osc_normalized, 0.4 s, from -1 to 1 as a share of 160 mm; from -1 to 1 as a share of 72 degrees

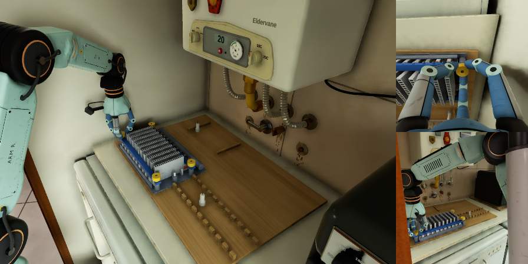R 370 296 65, 0 0 -100, 53 85 -1, 19, tips 0 -16 147, 17 5 146, -14 12 146. Base. Camera 119 -526 580, 50 69 -53, 82 -58 1

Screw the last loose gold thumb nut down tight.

[-0.003, -0.001, -0.002, -0.003, 0.001, -0.157, 0.95, 0.000, 0.006, -0.003, -0.012, 0.018, 0.003, 0.000, -0.018, -0.006, 0.000, 0.000, 0.000]
